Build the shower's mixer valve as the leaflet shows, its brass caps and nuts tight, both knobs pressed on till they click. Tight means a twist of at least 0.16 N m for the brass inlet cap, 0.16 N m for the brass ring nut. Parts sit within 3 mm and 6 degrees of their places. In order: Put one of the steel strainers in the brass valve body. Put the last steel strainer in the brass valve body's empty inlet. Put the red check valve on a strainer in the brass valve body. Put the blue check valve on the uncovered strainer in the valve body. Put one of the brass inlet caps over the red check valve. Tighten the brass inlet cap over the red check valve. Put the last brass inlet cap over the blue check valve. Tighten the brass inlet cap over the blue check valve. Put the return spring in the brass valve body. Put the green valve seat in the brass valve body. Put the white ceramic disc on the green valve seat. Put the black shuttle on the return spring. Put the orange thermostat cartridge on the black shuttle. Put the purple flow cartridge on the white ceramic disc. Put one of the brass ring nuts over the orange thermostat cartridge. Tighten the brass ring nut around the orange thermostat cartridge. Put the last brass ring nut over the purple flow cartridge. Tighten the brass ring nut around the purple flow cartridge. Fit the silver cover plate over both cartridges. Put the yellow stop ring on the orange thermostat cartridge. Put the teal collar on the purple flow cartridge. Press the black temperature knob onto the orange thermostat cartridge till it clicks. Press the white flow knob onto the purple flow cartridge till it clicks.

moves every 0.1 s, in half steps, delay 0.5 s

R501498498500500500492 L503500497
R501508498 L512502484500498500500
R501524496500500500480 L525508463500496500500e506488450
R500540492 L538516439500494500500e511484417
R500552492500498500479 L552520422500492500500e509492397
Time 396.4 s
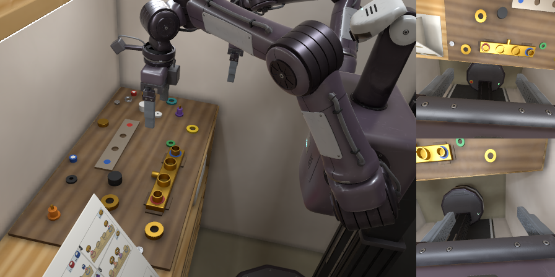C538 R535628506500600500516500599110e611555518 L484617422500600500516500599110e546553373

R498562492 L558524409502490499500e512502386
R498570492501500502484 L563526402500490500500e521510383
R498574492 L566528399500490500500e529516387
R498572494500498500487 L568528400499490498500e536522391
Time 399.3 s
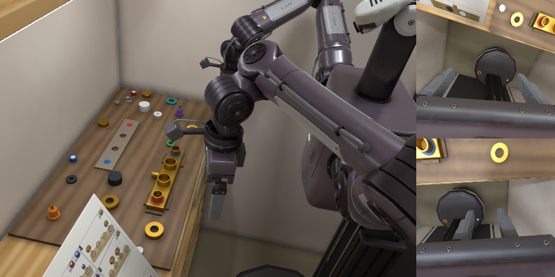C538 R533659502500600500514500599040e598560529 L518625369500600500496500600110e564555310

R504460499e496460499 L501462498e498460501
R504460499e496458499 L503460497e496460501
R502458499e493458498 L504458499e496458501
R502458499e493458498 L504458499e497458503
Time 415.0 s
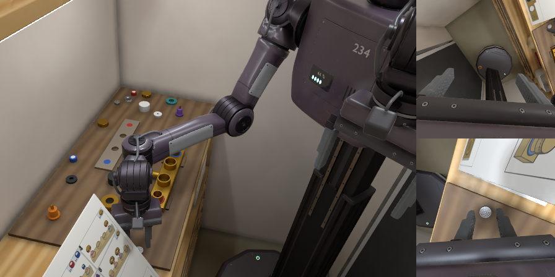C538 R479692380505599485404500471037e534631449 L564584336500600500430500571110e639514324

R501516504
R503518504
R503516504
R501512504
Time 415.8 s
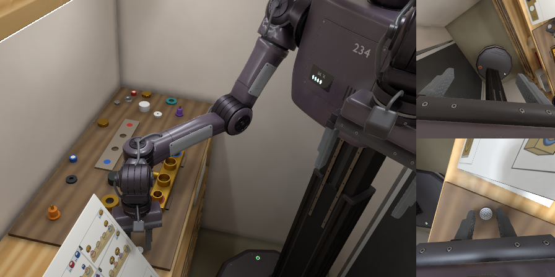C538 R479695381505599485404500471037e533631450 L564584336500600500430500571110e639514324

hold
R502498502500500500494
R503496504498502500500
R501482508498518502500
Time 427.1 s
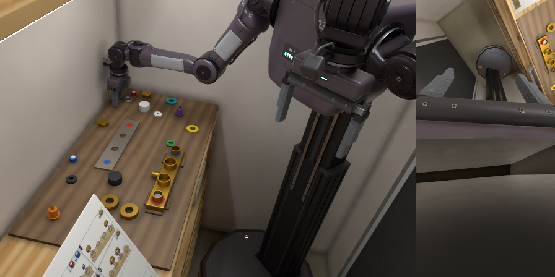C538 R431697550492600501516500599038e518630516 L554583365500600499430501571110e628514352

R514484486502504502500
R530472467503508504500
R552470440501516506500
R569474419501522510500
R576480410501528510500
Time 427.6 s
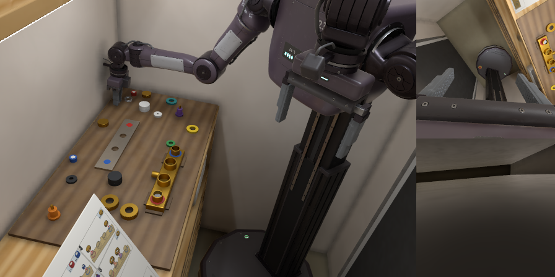C538 R431696550492600501517500599023e518630516 L554583365500600499430501571110e628514352

R578482410499532506500
R576484410497536505500
R576486410495536505500
R576486410492538503500
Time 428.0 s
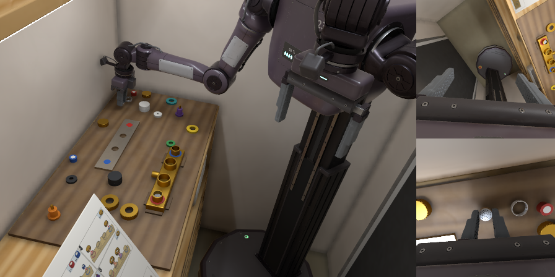C538 R440691539487599504528500596023e533637507 L554583365500600499430501571110e628514352

R576486410492538501500
R576486410492536501500
R578486410492536501500
R578486410493534497500
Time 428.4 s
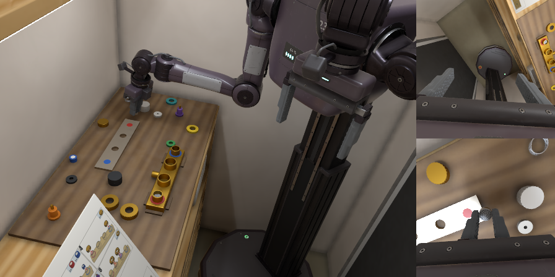C538 R455687521484598507549502587023e550640501 L554583365500600499430500571110e628514352

R576486412493532493500
R574488414496528486500
R571492421502524484500e465496548
R556500443502516488500e470498529
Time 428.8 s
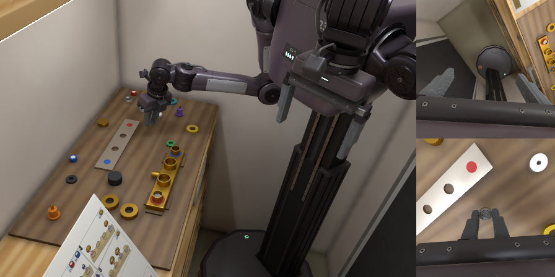C538 R474684498484599506574508567023e572636509 L554584365500600500430500571110e628514352

R535506464501508494500e482500515
R516506484
R506502497
hold
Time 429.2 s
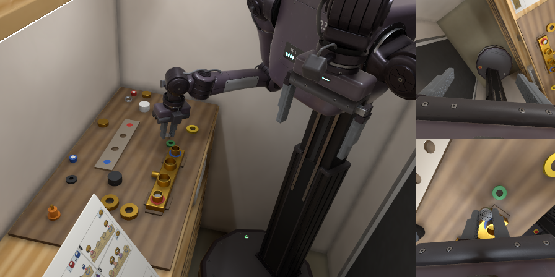C538 R491681479493600507588503548023e570633523 L554583365500600500430500571110e628514352

hold
hold
hold
R498498502
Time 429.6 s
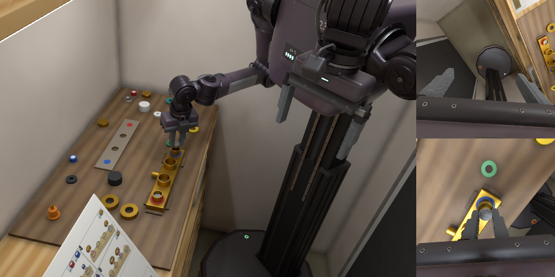C538 R495682474496600507589500545023e568633525 L554584365500600500430500571110e628514352

hold
R498500502
hold
hold
hold
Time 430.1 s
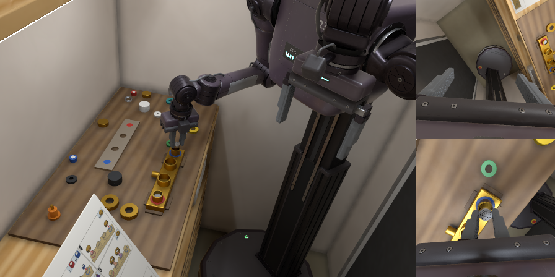C538 R495682474496600507589500545023e568633525 L554584365500600500430500571110e628514352

R503506504
R503512504
R502514502
R502512502
R502510502
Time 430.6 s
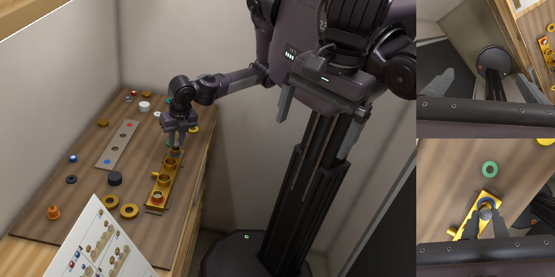C538 R495682474496600507589500545023e568633525 L554584365500600499430500571110e628514352

R500506502
R500502502
hold
hold
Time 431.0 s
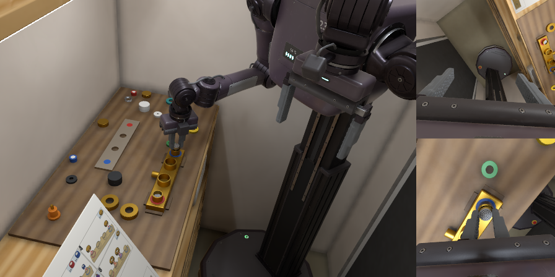C538 R495685474496600507589500545023e568633525 L554584365500600499430500571110e628514352

hold
hold
R502500502
hold
hold
R502498502500500500510
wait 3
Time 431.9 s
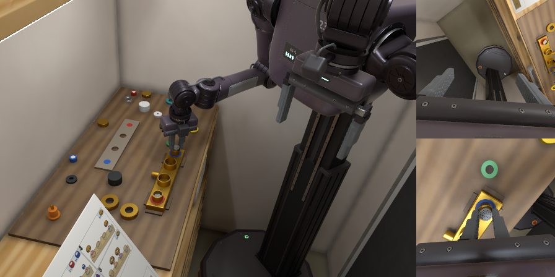C538 R495686474496600507589500545023e569633524 L554584365500600499430500571110e628514352

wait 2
R499498504
R491490522498504500500
R478482544498506500507
R460486575498510500500
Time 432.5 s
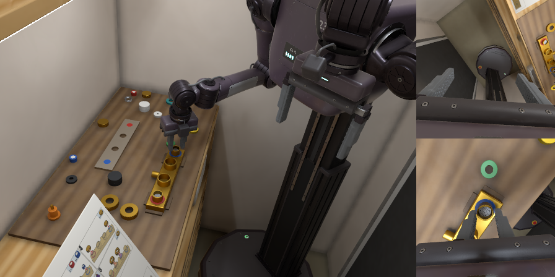C538 R495686474496600508589500545033e569633525 L554584365500600499430500571110e628514352

R446494599498514500500
R444502611498518500500
R442506616498520500500
R440506614498522500500
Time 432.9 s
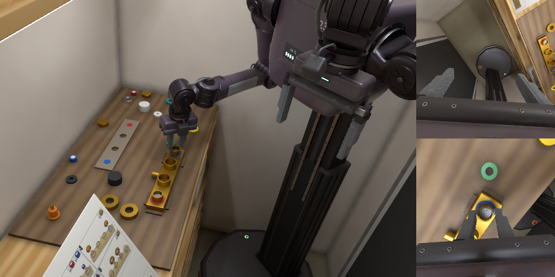C538 R494685476496600507590500544033e570633524 L554584365500600500430500571110e628514352

R440506614498524500500
R440504616498526500500
R440504616498526502500
R438504614498524502500
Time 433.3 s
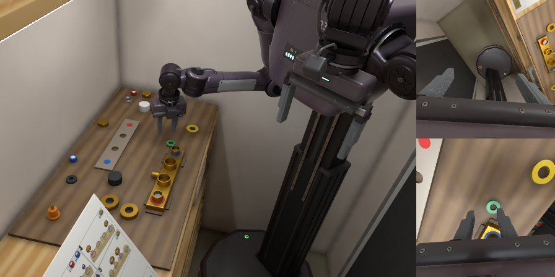C538 R484684496497600505594501535040e573635512 L554584365500600499430500571110e628514352

R438504614500524500500
R438502616500524500500
R440502616500522500500
R442502612498518500500
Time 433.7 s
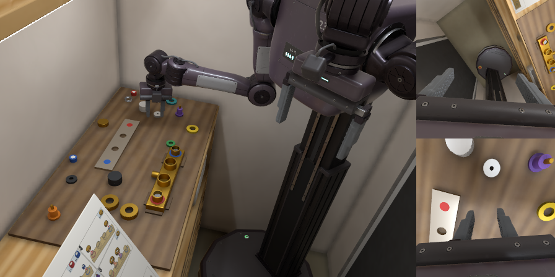C538 R469685523499600503599501515040e555640503 L554584365500600500430500571110e628514352

R445504605498516500500
R456508583500512500500
R472512555502506502500
R486506528502504502500
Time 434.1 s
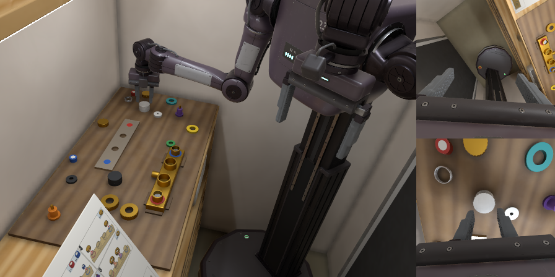C538 R456687548499600501600501497040e534637510 L554583365500600499430500571110e628514352

hold
hold
hold
hold
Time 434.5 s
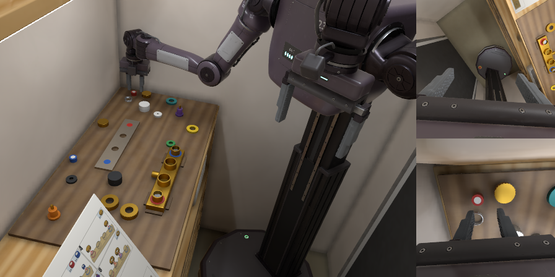C538 R445690568500600499599499487040e518630518 L553583365500600499430501571110e628514352

hold
R500506502
R498514502
R500516502
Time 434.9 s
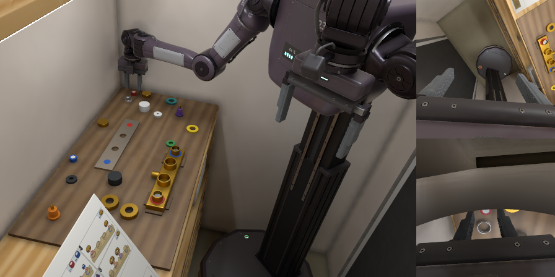C538 R444690570500600500599500485040e517629519 L554583365500600499430500571110e628514352

R502516500
R502512500
R502508500500500500479
hold
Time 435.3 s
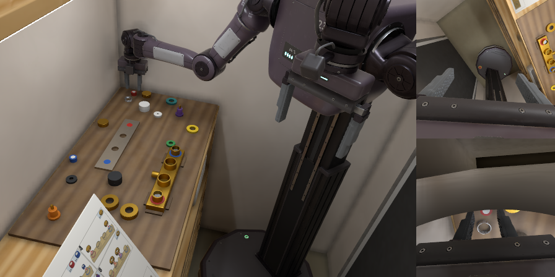C538 R443691571500600500599500485040e517629519 L554583365500600499430501571110e628514352

hold
hold
hold
hold
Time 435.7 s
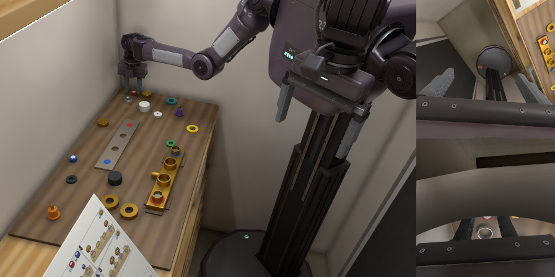C538 R443695571500600500599500485040e516628519 L554583365500600499430501571110e628514352

R504494497
R505474491500498502500
R509454476500494502495
R520454442500490500500
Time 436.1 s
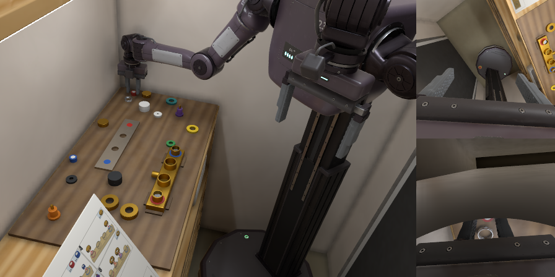C538 R443695571500600500599500485024e516628519 L554583365500600499430501571110e628514352

R531464409500488498500
R536478388500484500500
R537488381500480500500
R537492381498478498500
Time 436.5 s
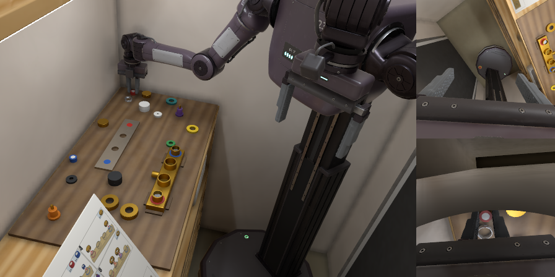C538 R443693570500600500599500486022e517629519 L553583365500600499430501571110e628514352

R535494382498478498500
R535494382500476500500
R537494381500476500500e555508478
R537494381498474498500
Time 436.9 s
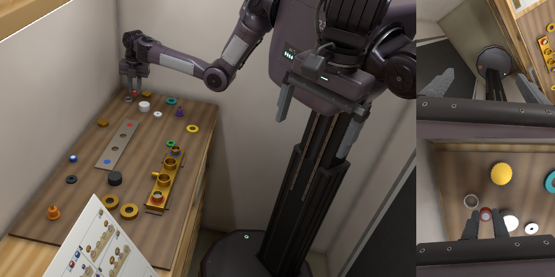C538 R450685549499600501600501497022e533637509 L554583365500600499430501571110e628514352

R535494384498472500500
R535494384500472500500
R535494384500474500500
R535494384498474500500
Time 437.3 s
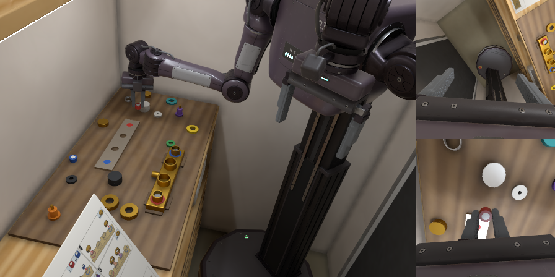C538 R456684526499600501599500513022e543639506 L554583365500600499430501571110e628514352

R533492384498472498500
R533494384500472498500
R533494384500474500500
R533494384498476500500
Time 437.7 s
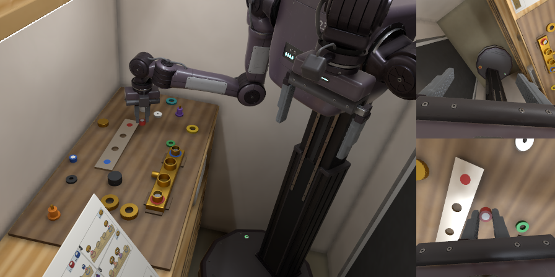C538 R465682497499600501594500535022e554640505 L554584365500600499430500571110e628514352

R534492386498478500500
R533492384498478500500
R533494384500480500500
R534494386500484500500
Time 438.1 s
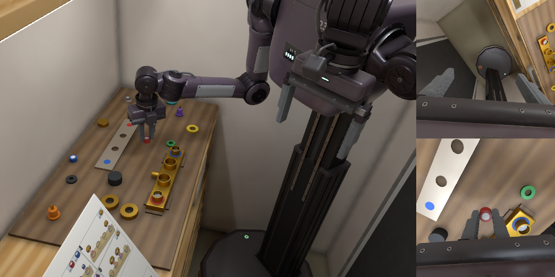C538 R471681474500600501586500552022e554639506 L554583365500600499430500571110e628514352

R531496394498486500500
R523504420498490498500
R517510449498494498500
R509506476498496500500
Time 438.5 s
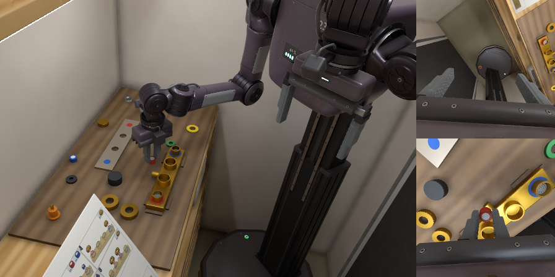C538 R480680444500600501574500567022e546640501 L554584365500600499430500571110e628514352

hold
hold
hold
hold
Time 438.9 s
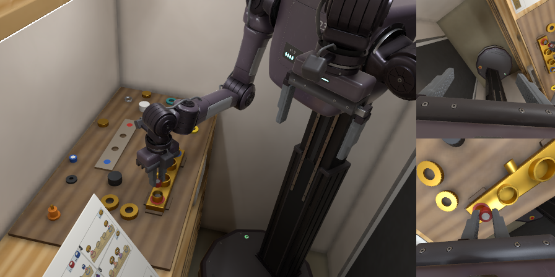C538 R486680423500600501567499574022e541639493 L554584364500600500430500571110e628514352

hold
R499508504
R497518507
R499520504
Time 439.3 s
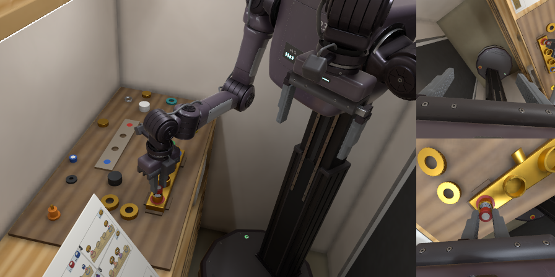C538 R486681422500600500566500575022e541639492 L554583365500600499430500571110e628514352

R501518504
R501514504
R500510502
hold
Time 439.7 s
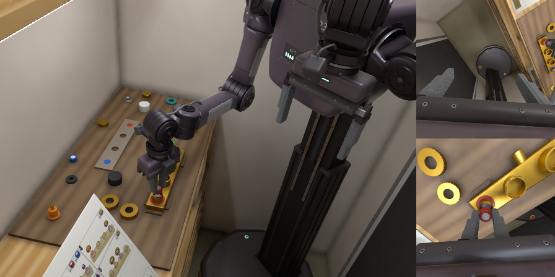C538 R486682422500600500566500575022e541639492 L554584364500600500430500571110e628514352

hold
R500500502500500500510
hold
hold
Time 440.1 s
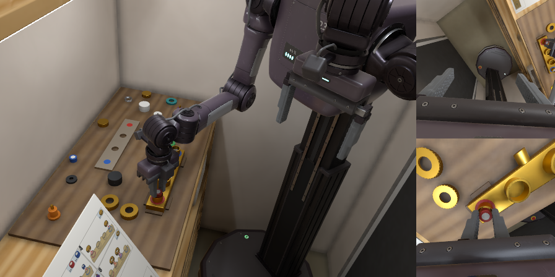C538 R486686422500600500566500575022e542639492 L554584365500600500430500571110e628514352

hold
R500496502
R499480504
R491466507500500502506
R465472521500494502500
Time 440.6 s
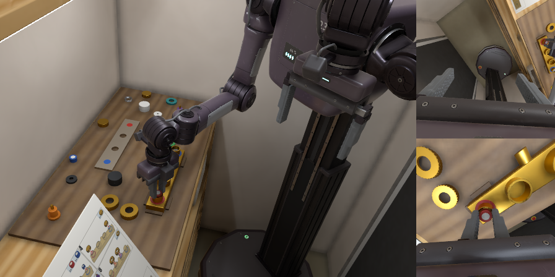C538 R486686422500600500566500575032e542639492 L554584365500600500430500571110e628514352

R435486540501490504500
R413500551501484506500
R399506557501480508500
R395508558500478512500
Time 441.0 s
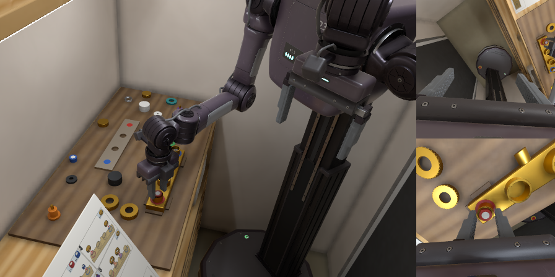C538 R486685422500600500566500575032e542639492 L554584364500600500430500571110e628514352

R393510558497476519500
R396510560500474516500
R398510560504474512500
R395508558505474509500
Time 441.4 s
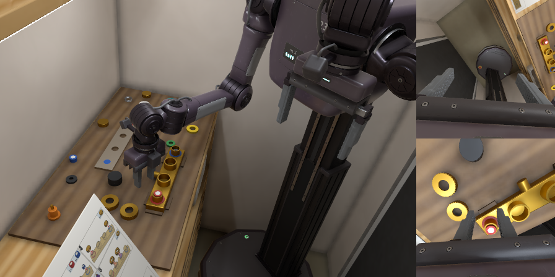C538 R472681429497600501560501580038e538639492 L554584365500600500430500571110e628514352

R398510560509476505500
R402512559508480499500
R409512556508484497500
R431514542506488499500
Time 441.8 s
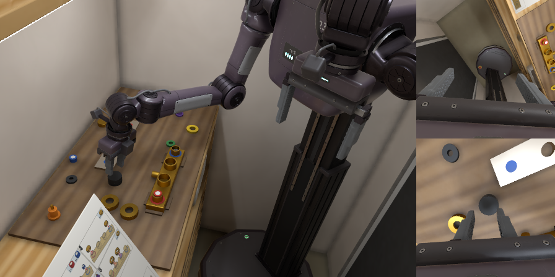C538 R446684443486599499542507591038e529636492 L554583365500600499430500571110e628514352

R456514529
R480508513500498502500
R497500505
hold
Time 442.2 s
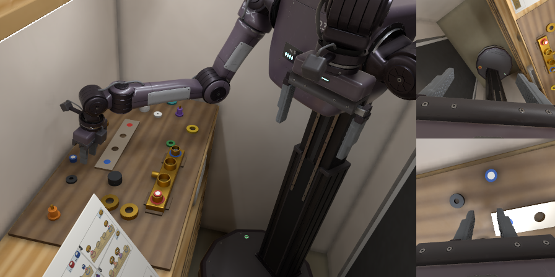C538 R426687454484599502527503596038e518632491 L554584365500600499430500571110e628514352

hold
hold
hold
R500508502
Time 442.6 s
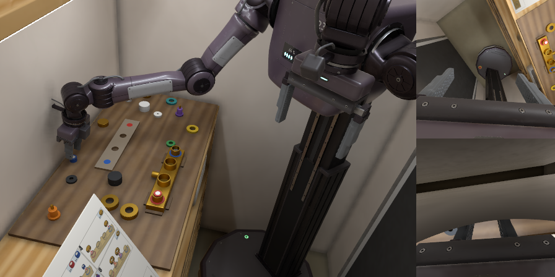C538 R414690461485599503521500598038e508626491 L554583365500600499430500571110e628514352

R498514502
R500516502
R502516500
R502512500
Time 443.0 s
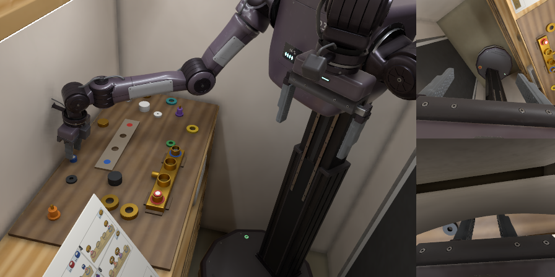C538 R415690461484599503522500598038e508626491 L554583365500600499430500571110e628514352

R502508500500500500481
hold
hold
hold
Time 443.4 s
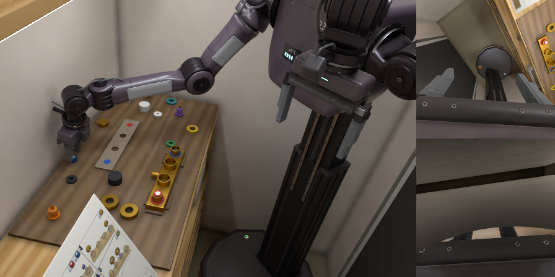C538 R414693461484599503522500598038e507626490 L554584365500600499430500571110e628514352

hold
R502498502500500500494
hold
hold
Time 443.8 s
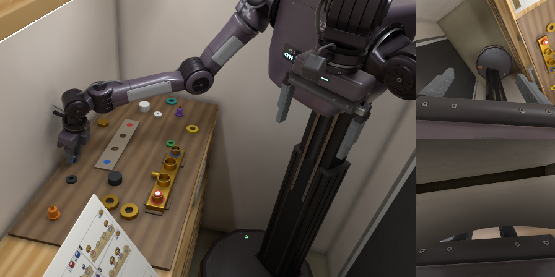C538 R414695461484599503522500598038e507625490 L554584365500600499430500571110e628514352

R506496501
R521484505500506500500
R542472508500514500500
R570468512498528502500
R597468516496542503500
R610472518496552501500
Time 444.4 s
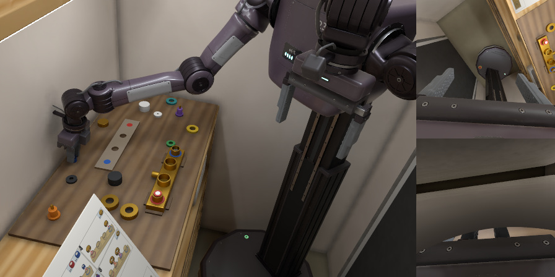C538 R414695461484599503522500598023e507626490 L554584365500600499430500571110e628514352

R610476518496556501500
R610480518496558499500
R610480518497558496500
R612478518499554496500e559504556
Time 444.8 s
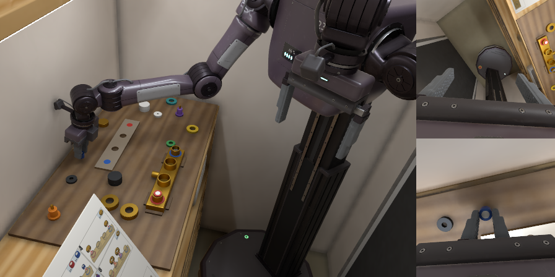C538 R423690462484599505533501594023e516631493 L553584365500600499430501571110e628514352

R612478520500546498500
R612478522502530498500
R614478520504516497500
R612484520504508497500
